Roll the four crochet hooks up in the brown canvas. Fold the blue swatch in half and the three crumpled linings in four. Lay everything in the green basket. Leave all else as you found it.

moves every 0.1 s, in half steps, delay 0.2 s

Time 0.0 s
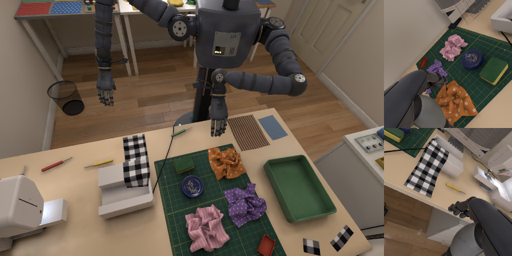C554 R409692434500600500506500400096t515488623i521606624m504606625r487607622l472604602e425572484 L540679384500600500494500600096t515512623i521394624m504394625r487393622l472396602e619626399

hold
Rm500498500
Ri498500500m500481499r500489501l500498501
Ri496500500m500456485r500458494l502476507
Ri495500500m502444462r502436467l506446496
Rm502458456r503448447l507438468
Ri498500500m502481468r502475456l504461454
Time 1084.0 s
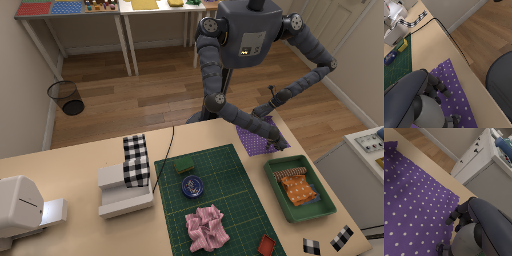C554 R634726384500600500596500527021t515522624i515572625m506544574r490540566l478539559e540651393 L619726435501600499596500527021t515478624i516429625m506457574r490460566l478461559e707652478

L500518500
L500512500
R499502498 Lt500499500
R499506498 L503508501t500494499i500504500m500500499r500500499
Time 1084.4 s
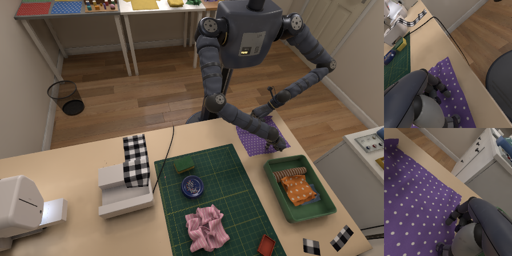C554 R634728384500600500596500527021t515522624i515572625m506544574r490540566l478539559e540652394 L619729435500600499596500527021t516479624i516429625m506457574r490460566l478461559e706653478

R499508498 Lt500489498i500508499m500500497r500500497l501500497
R499508498t500502500 L503506501t500486498i501511498
Rt500506499i500495499m500500499r500500499l501500499 L504506503t500491498m500500497r500500497
Rt500511498i501491498m500500497r500500497l501500497 Lt500497500i500503500m500500497r500500497l501499498
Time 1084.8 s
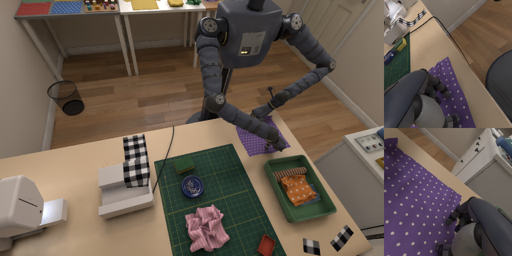C554 R634729384500600500596500527021t516521624i515572625m506544574r490540566l478539559e540652394 L619729435500600499596500527016t516475624i516431625m506457573r490460565l478461559e706653478

Rt500513498i501489498 Lt500501501m500500497l501499498
Rt500509498i501493499m500500497r500500497 Lt500503501i499497501m500500497r500500497l500500498
Rt500502500i500499501m500500497r500500497l501501498 Lt500503501i499497501m500499498r500499498l500499499
Rt500501500i500499500m500500497l501501498 Lt500501501i500499501m500499500r500499499
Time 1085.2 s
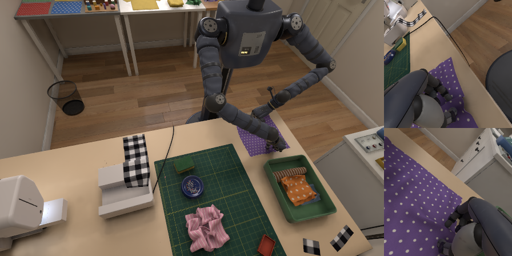C554 R634729384500600500596500527007t516531623i516563623m507544572r490540563l479539557e540652394 L619729435500600499596500527004t515467623i516439624m507457568r490460561l479460555e706653478

R499506503t500504500i500497500m500500497r500500497l500501498 Lt500496500i500504500
Rt500505499i500496499m500500497r500500497l500500498 Lt501493499i501506499m500500498r500499498l500500499
R498508501t500506499m500500497l500500498 L503506501t501493498i501507498m500500497l500500498
Rt500506499i500495499m500500497r500501498l500501498 Lt501494498i501506498r500499497
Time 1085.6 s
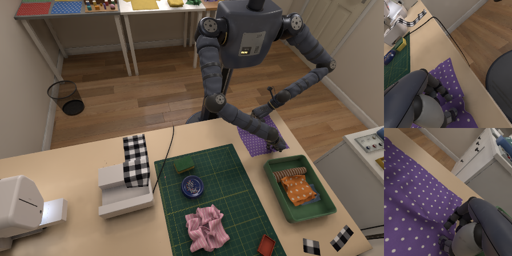C554 R634729384500600500596500527004t515533623i516561623m507544568r490540560l479540554e540652394 L619729435500600499596500527003t515466623i516440624m507456568r490459560l479459554e706653478

Rm500500497r500501498 Li500504499m500499498l500499498
Rl500501499 L500506500m500499498r499499498
Rt500503500i500497500m500501498r499501499l500501499
Rt500503500 Lt500496500
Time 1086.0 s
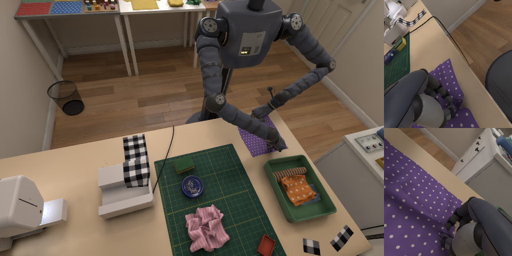C554 R634729384500600500596500527000t516538622i516557623m507544564r490541558l479541552e540652394 L619729435500600499596500527000t516461622i517445623m507455564r490458557l478459552e706653478

R501504502t500503500i500497500r500501499
Rt500504499i500496499r500501499 Lt500495499i500503499
R500506500t501505499i501496499 L502506499
Ri501496499r500502499 L502504499
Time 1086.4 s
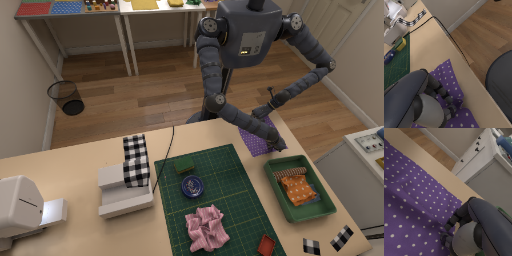C554 R634729384500600500596500527000t516540622i516555623m507545563r490542556l478542551e540652394 L619729435501600499596500527000t516461622i517445623m507455563r490457556l478458551e706653478

Lt500495499
Ri500495499
Rt500505499 L503506501
R498506501 Li501504499
Rt500506498i501495498 Li501505499
Rt500507498i501494498 L500506500
hold
Lt501494498
L502504499i501505498
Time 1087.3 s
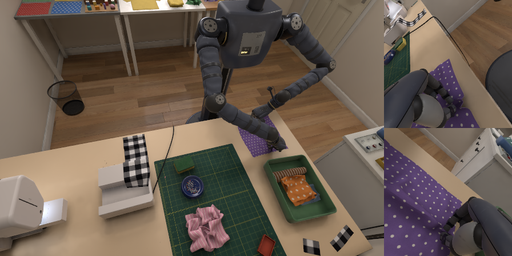C554 R634729384500600500596500527000t516540623i516555624m507545563r490543556l478542551e540652394 L619729435500600499596500527000t516461623i517446623m507455563r490457556l478458551e706653478

hold
hold
L503506501
hold
R498506501
Ri501493498
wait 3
Rt501513495i502488495r499500500 Lt501488496i501511496
Rt502517493i503484493 Lt502485494i502514494
Lt502484494
L502504499i503515494
R500500500i503484493 L502500499
R500494500 L502494499
R500488500 L503488501t501484493
R500482500 L501482502t501483493i501515493
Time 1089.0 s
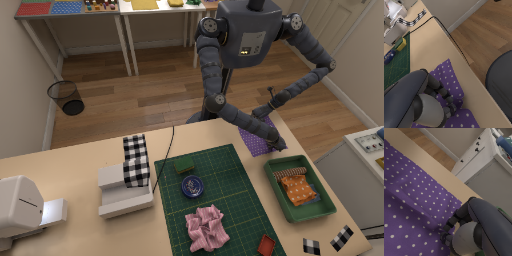C554 R634729384500600500596500527000t516540623i517554624m507545563r489543556l478542551e540652394 L619729435501600499596500527000t516460623i519446624m507455563r490457556l478458551e707653478

R502478499t501517493 L501480502
R504478500 L502478499
R504478500 L504476498
R504476500 L504474500
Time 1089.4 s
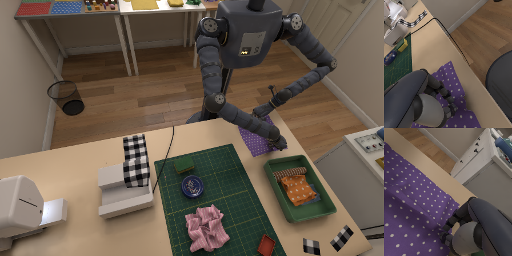C554 R634726384500600500596500527000t516540623i517554624m507545563r489543556l478542551e539650393 L620726435501600499596500527000t517460623i519446624m507455563r490457556l478458551e707652478

R504470500 L505472502
R506468499 L507470501
R507468501 L507468501
R510466502 L512466501
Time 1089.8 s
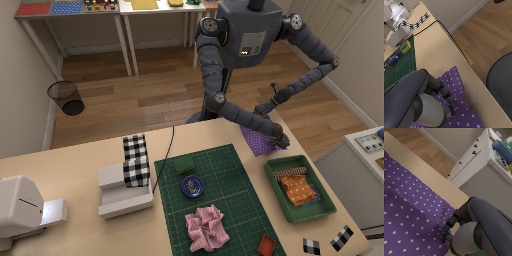C554 R635719384500600500596500527000t516540623i517554624m507545563r489543556l478542551e539647391 L621719435500600499596500527000t517460623i519446624m507455563r490457556l478458551e710648479

R513464500e509474491 L513462500
R517462502 L516462501500502500500
R517462502 L517462502
R517462502500502500500 L519462501
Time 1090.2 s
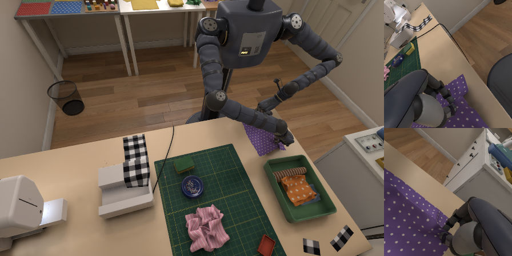C554 R638712384500600500596500527000t516540623i517554624m507545563r489543556l478542551e541642389 L624711435500600499596500527000t517460623i519446624m507455563r490457556l478458551e712643481

R517464502 L517464502
R517468502 L520468503
R518470500 L520470503
R518472500 L519472501
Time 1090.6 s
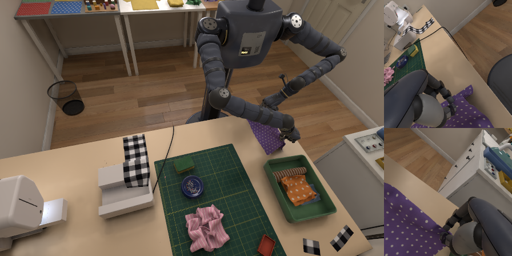C554 R641704384500600500597500526000t516540623i517554624m507545563r489543556l478542551e543638388 L627704435500600499596500526000t517460623i519446624m507455563r490457556l478458551e715637485

R519474501 L518474500
R519476501 L518476500500502500500
R519478501 L519480501
R518480500 L519482501
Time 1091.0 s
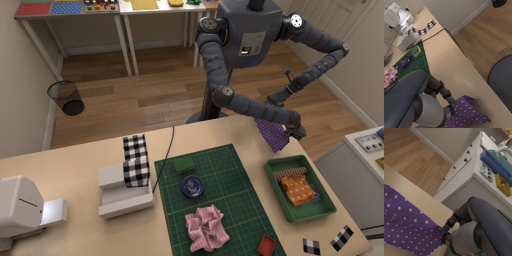C554 R645698384500600500597500526000t516540623i517554624m507545563r489543556l478542551e546636388 L632698435500600499597500526000t516460623i519446624m507455563r490457556l478458551e716633488

R515484499500502500500 L518482500
R516484501 L516484501
R514486502 L514488502
R512488501 L512490501
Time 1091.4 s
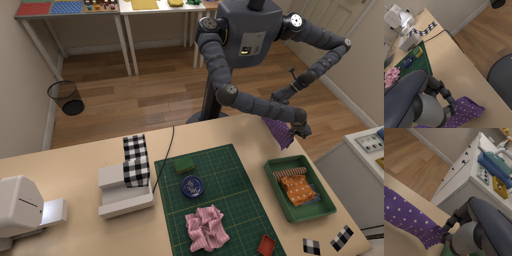C554 R649694384500600500597500525000t516540623i517554624m507545563r489543556l478542551e550634388 L636694436500600499597500526000t516460623i519446624m507455563r490457556l478458551e718630492

R506494499 L507494501
hold
hold
hold
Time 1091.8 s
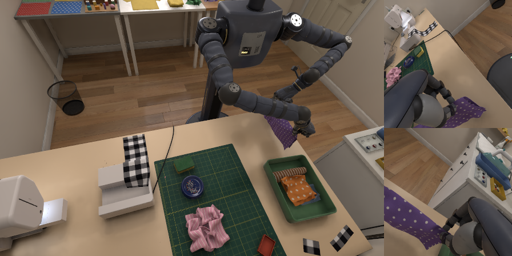C554 R651692384500600500597500525000t516540623i517554624m507545563r489543556l478542551e551633389 L638692436500600499597500525000t516460623i519446624m507455563r490457556l478458551e718628493

hold
hold
hold
hold
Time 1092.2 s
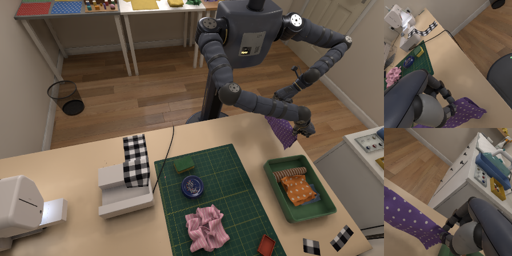C554 R651692384500600500597500525000t516540623i517554624m507545563r489543556l478542551e551633389 L638692436500600499597500526000t516460623i519446624m507455563r490457556l478458551e718628493

hold
hold
hold
hold
